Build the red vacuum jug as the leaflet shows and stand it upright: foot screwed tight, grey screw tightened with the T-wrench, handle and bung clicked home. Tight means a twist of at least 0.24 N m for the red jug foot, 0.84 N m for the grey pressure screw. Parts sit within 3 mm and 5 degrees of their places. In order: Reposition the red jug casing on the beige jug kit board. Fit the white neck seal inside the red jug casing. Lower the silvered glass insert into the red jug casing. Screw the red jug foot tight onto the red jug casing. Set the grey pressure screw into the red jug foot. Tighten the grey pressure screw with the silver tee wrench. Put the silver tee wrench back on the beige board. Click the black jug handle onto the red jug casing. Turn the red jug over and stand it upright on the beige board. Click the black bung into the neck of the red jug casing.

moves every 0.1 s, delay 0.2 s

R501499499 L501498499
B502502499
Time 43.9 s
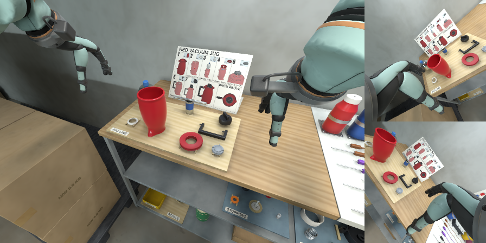C540 R543554310500600500521500598080t513490603i518589604m503590605e606503253 L448543341500600500479500402081t513510603i518411604m503411605e387534285 E512533

B507508497
B513516494
B519523490
R495499503 L495502503 B526529487
B532536485
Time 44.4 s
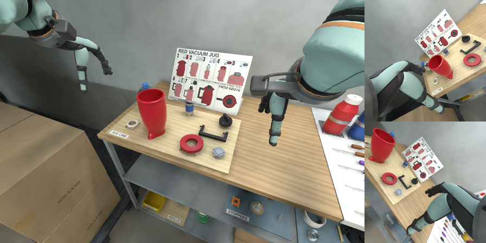C540 R543554311499600500521500598080t513490603i518589604m503590605e605503254 L448542342500600500479500402081t513510603i518411604m503411605e387535286 E512533

B536541483
B539544481
B541547480
B543550479
B544550479
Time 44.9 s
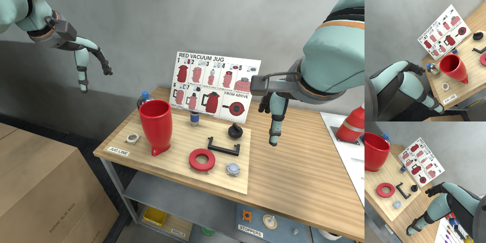C540 R543554310500600500521500598080t513490603i518589604m503590605e607503252 L448543342500600500479500402081t513510603i518411604m503411605e389534282 E512533

B543549480
B541547481
B539544481
B535540483
B530534486
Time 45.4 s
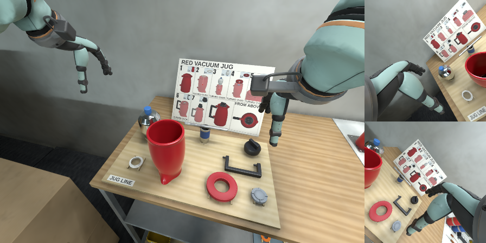C540 R543554310500600500521500598080t513490603i518589604m503590605e608503251 L449543341500600499480500402081t513510603i518411604m503411605e389534281 E512533

B524528488
B518521491
L502497496 B512514494
B506507497
hold
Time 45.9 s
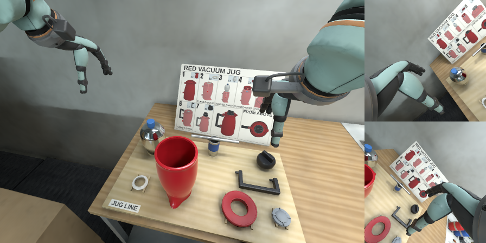C540 R544554309500600500521500598080t513490603i518589604m503590605e607503251 L449543340500600499479500402081t513510603i518411604m503411605e388534283 E512533

hold
hold
hold
hold
R500500500 L500500500
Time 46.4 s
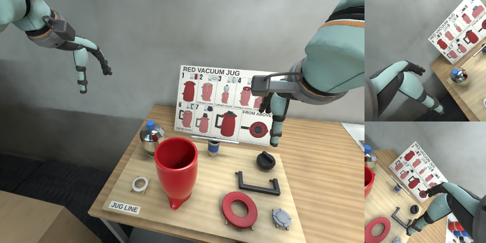C540 R543554310500600500521500598080t513490603i518589604m503590605e605503254 L448543341500600500479500402081t513510603i518411604m503411605e387534286 E512533

Re500498501 Le500499500
R501499498e500495502 L501499498e499496498
Re499492502 Le498493497
Re499490502 L501499498e498492497
Re499489503 Le498491497
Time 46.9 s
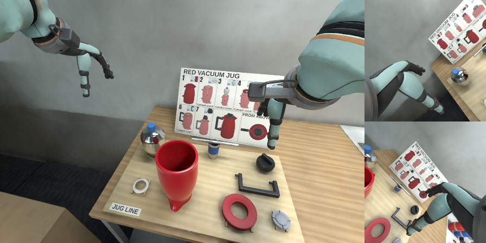C539 R543557311500600500521500598080t513490603i518589604m503590605e606505255 L448546343500600500479500402081t513510603i518411604m503411605e387536286 E512533

Re499489503 L500499499e498490497
R501499499e499491503 Le498492497
Re500493502 L501498499e499494498
R501498498 Le499496499
hold
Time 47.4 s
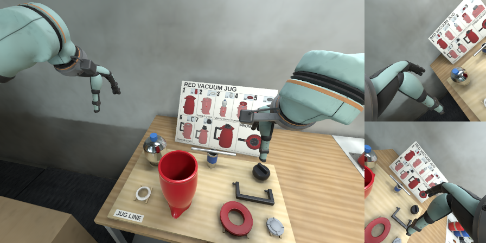C537 R544567316500600500521500598080t513490603i518589604m503590605e606509260 L450556347500600500479500402081t513510603i518411604m503411605e386541288 E512533

hold
hold
hold
hold
E498502
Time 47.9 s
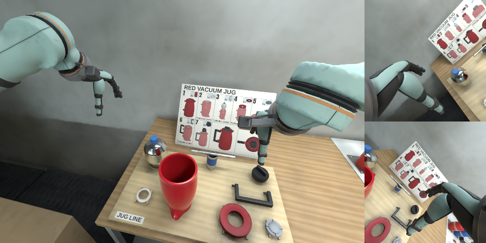C537 R545569316500600500521500598080t513490603i518589604m503590605e606509261 L450558348500600500479500402081t513510603i518411604m503411605e386542288 E512533

E487517
E469541
E455559
E456558
E471538
L501498498
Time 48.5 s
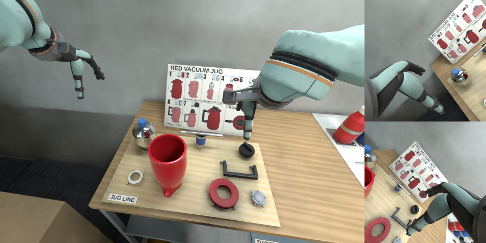C545 R535565322500600500510500599080t513490603i518589604m503590605e602506273 L437555343500600500490500401081t513510603i518411604m503411605e380538277 E506540

hold
hold
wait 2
R501499499
Ri500501500
Rt500496499i500505498m500502499
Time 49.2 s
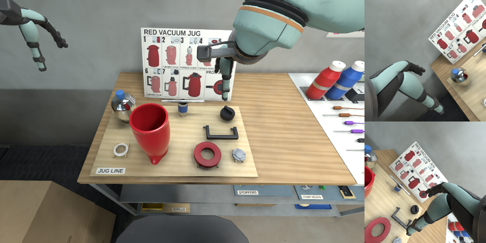C553 R525562326500600500500500600080t513490603i518589604m503590605e597503284 L426552338500600500500500400081t513510603i518411604m503411605e376535267 E500548

Rt500489494i500512493m500509495
Rt499484490i500518488m500516490
Rt498484488i500518487m500517488
Ri500513489m500512490
Ri500508493
Rt501498498i500504495
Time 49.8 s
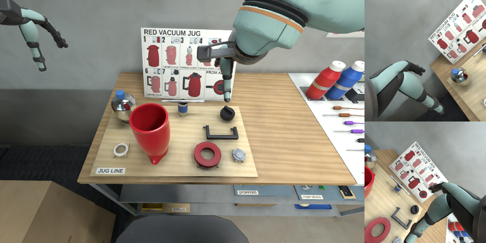C553 R525562326500600500500500600080t511472593i518606595m503607594e597503284 L426552338500600500500500400081t513510603i518411604m503411605e376535267 E500548

Rt502499499i500503496
Ri500503496
Ri500502496
hold
Ri500500498
R500499499i500499499
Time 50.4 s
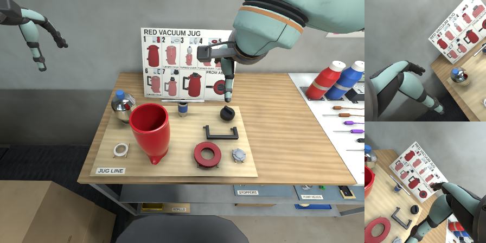C553 R525562326500600500500500600080t512469589i517611590m503610590e597503284 L426552338500600500500500400081t513510603i518411604m503411605e376535267 E500548

R492502498
R482507497
R472512497
R463515497
R458518496
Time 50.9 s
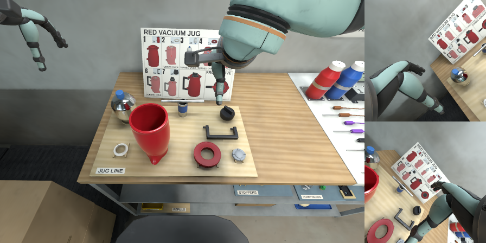C553 R517566326500600500500500600080t512469589i517610589m503610590e589503289 L426552338500600500500500400081t513510603i518411604m503411605e375535267 E500548

R456519495
R455520495
R456519495
R459518495
R462517496
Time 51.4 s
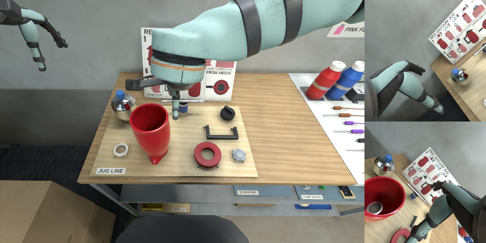C553 R493577324501600499501501600080t512469589i517610589m503610590e563507299 L426552338500600500500500400081t513510603i518411604m503411605e376535267 E500548

R470513497
R479508497
R489504498
hold
R501499499
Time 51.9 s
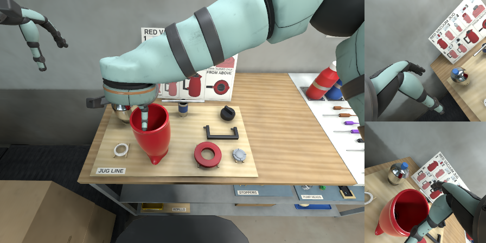C553 R478584323501600500501500600080t512469589i517610589m503610590e549512301 L426552338500600500500500400081t513510603i518411604m503411605e376535267 E500548

hold
hold
hold
R501498499
R502497498
hold
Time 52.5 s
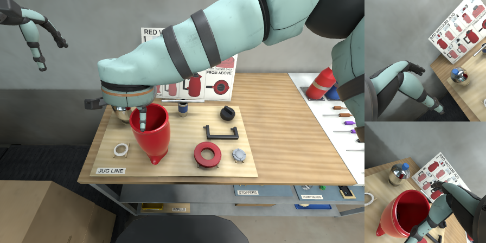C553 R478584323500600500500500600080t512469589i517610589m503610590e548513301 L426552338500600500500500400081t513510603i518411604m503411605e376535267 E500548

hold
hold
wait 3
R501507499
R501516499
R501519499
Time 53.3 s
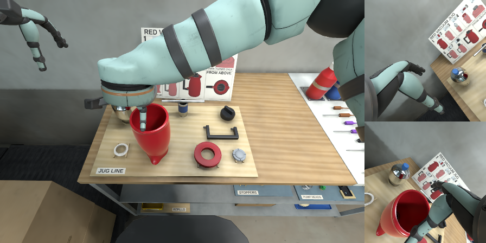C553 R478584323500600500500500600080t512469589i517610589m503610590e548512301 L426552338500600500500500400081t513510603i518411604m503411605e376535267 E500548

R501517500
R502510499
hold
hold
R501498499
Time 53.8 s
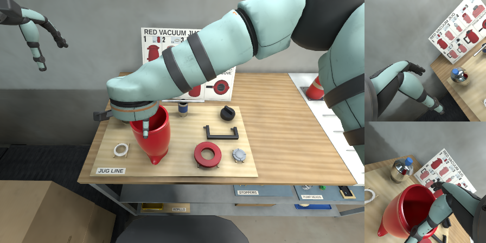C553 R478593323500600500500500600080t512469589i517610589m503610590e546517302 L426552338500600500500500400081t513510603i518411604m503411605e376535267 E500548

Rt500502502i500498503m500498503
Rt500504504i500495504m500495504
Rt500504504i500496504m500496504
Rt500503503i500495504m500495504
Rt500502502i500496504m500495504
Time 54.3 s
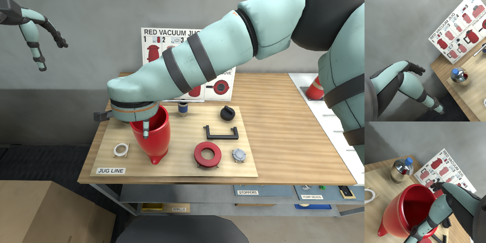C553 R478593323500600500500500600080t513471591i517608592m503608593e546517303 L426552338500600500500500400081t513510603i518411604m503411605e376535267 E500548

Rt500502501i500495504m500495504
Rt500502501i500494504m500495503
Rt500503502i500492505m500495504
Rt500504502i500498501m500495503
Rt500499499m500495503
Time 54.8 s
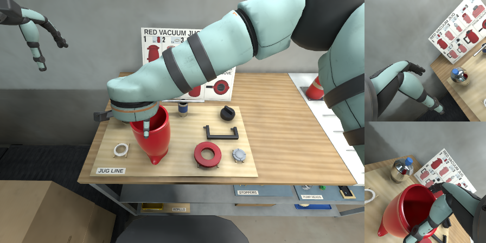C553 R478593323500600500500500600080t513475595i517601598m503601599e546517302 L426552338500600500500500400081t513510603i518411604m503411605e376535267 E500548

Rt500503501i500493503m500498500
Rt500512506i500486506m500495501
Rt501522509i500481506m500492501
Rt501524509i500479507m500490502
Rt501524508i499478506m500489502
hold
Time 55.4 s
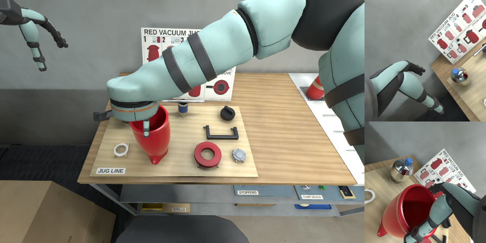C553 R478592323500600500500500600080t513478597i518598599m503597601e546517302 L426552338500600500500500400081t513510603i518411604m503411605e376535267 E500548

Ri499479506
Rt500524507m501490502
hold
R501499499
R501491499501502500500e500500500
R502483498501505500500e500493497
R505483497501510500500e496490495
R506487496500515500500
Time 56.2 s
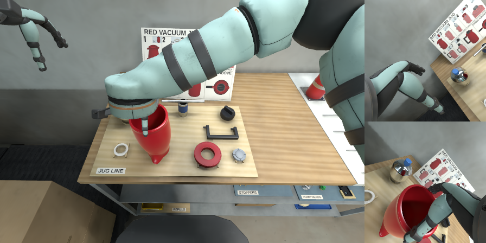C553 R478589323500600500504500600080t513479598i518598600m503597601e547516302 L426552338500600500500500400081t513510603i518411604m503411605e376535267 E500548

R506492496500518500500
R506496496500519500500t499522506i498478506m501489502
R506497497500519500500
R507497497500518500500
R507498496500518500500
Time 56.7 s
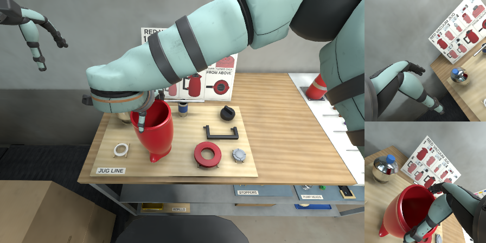C553 R481586321499600500537500593080t513479598i518598599m503597601e542513299 L426552338500600500500500400081t513510603i518411604m503411605e376535267 E500548

R507499495500519500500
R507499496500519500500
R507498496500518499500
R506498496500518499500
R506499496501518500500
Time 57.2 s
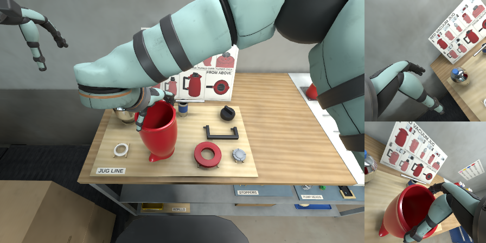C553 R484586320500600500567500574080t513479598i518598599m503597601e537513298 L426552338500600500500500400081t513510603i518411604m503411605e376535267 E500548

R507499496501518500500t499520506i499477506m501488502
R507500496500518500500e496508502
R507500496500519500500
R507501496500519500500
R506502496500518500500
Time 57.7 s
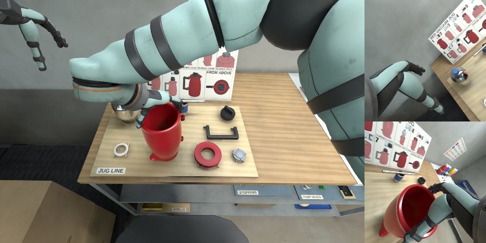C553 R487586318500600501589500546080t513479598i518598599m504597601e535515298 L426551337500600500500500400081t513510603i518411604m503411605e376535267 E500548

R506503496500517500500
R506505497500514500500
R505507497500510500500
R503508498500506500500
R502509499500503501500t498520506
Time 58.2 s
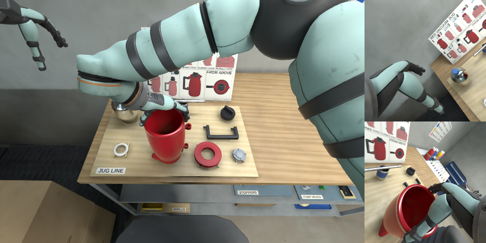C553 R490589317500600501598500520080t514479598i518598599m504597601e534518299 L426551337500600500500500400081t513510603i518411604m503411605e376535267 E500548

hold
R501501499500500500500
R501501499
hold
hold
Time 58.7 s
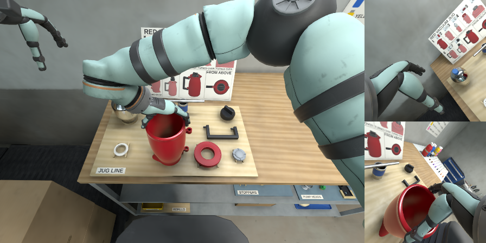C553 R490592317500600501599500515080t512479598i518598599m503597601e534521301 L426551338500600500500500400081t513510603i518411604m503411605e376535267 E500548

hold
Rt500519506i498476507m502487503
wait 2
Rt499509504i499488505m501493502
Rt499500500i500499500m500500499
Rt499499499i500500499m500501499
Rt500499499i500501499m500501499
Rt500498498i500501499m500501499
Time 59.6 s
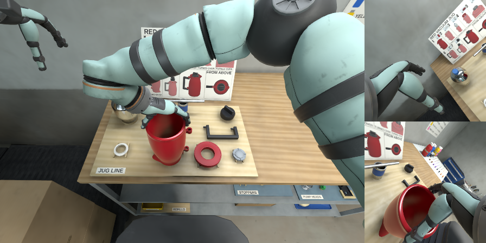C553 R490592317500600500599500515080t511478597i518600598m504599601e534521300 L426551338500600500500500400081t513510603i518411604m503411605e376535267 E500548

Rt499497498i500502499m500502498
Rt501492492i500508493m500509492
Rt502492491i500510491m500511491
R501499499t502495495i500507494m500508494
hold
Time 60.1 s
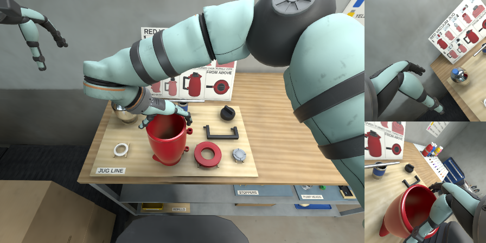C553 R490592317500600500599500515080t511471592i518606594m503605595e534522300 L426551338500600500500500400081t513510603i518411604m503411605e376535267 E500548

hold
Ri500499500
R501493499
R501484499
R501476499
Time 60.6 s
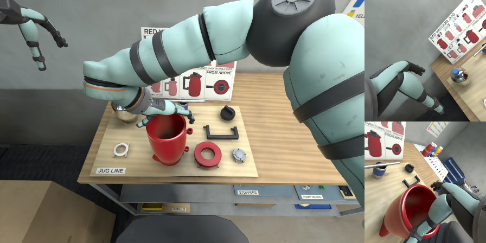C553 R490592317500600500599500515080t513468589i518610590m503611591e534522300 L426551337500600500500500400081t513510603i518411604m503411605e376535267 E500548

R502470498
R502470498
R501476499
R501484499
hold
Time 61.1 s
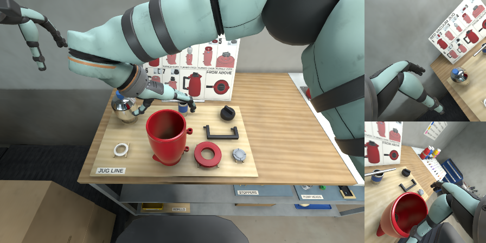C553 R490579317499600501599500515080t513468589i518610589m503611591e535513297 L426551337500600500500500400081t513510603i518411604m503411605e376535267 E500548

R501498499
hold
hold
R511494499500498500500e510498503
R521489499500495500500
R531485499500493500500
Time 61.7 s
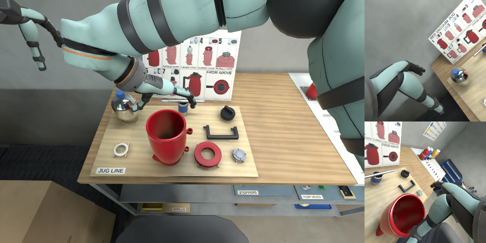C553 R490576317500600500599500515080t513468589i518610589m503611591e535510296 L426551337500600500500500400081t513510603i518411604m503411605e376535267 E500548

R537482499500492500500
R538481499500492500500
R535482499500492499500
R528485499500493499500
R520489499500495500500
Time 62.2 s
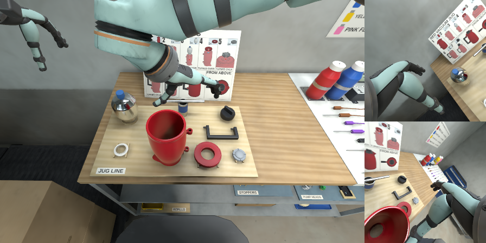C553 R508568317499600501595501530080t513468589i518610589m503611591e556500295 L426552338500600500500500400081t513510603i518411604m503411605e376535267 E500548

R511494499
R504498499499500499500
R501499499
hold
hold
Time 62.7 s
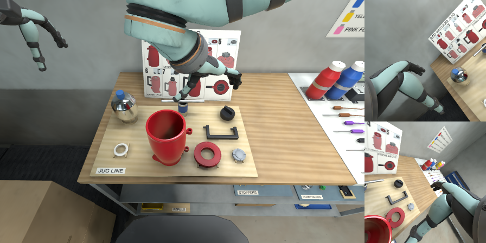C553 R515565317499600500593500536080t513468589i518610589m503611591e561498293 L426552338500600500500500400081t513510603i518411604m503411605e376535267 E500548

R501499498500500501500
R500501496498500503500
R498504493495500506500
R495507490492501509500e508508505
R493509486489501512500e509507504
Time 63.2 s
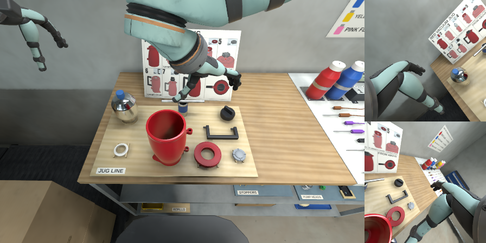C553 R515565316498600499593503535080t513468589i518610589m503611591e562498293 L426552338500600500500500400081t513510603i518411604m503411605e376535267 E500548

R490509482487502515500e513509505
R486507478485504519500e517512506
R483504475482506522500e520514506
R480500472480508525500e523515505
R476493471478512529500e526519505
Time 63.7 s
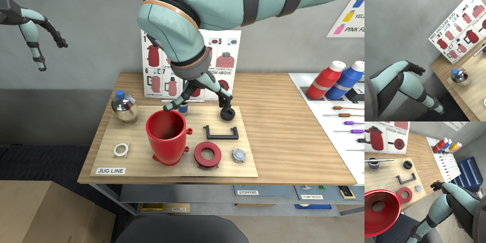C553 R508570307473594478590533528080t513468589i518610589m503611591e569503296 L426552338500600500500500400081t513510603i518411604m503411605e376535267 E500548

R473483472475516531500e528521504
R472472475472520532500e530522502
R474461482469525532500e531523500
R478451492467529532500e534524497
R484445505464533531500e534524494
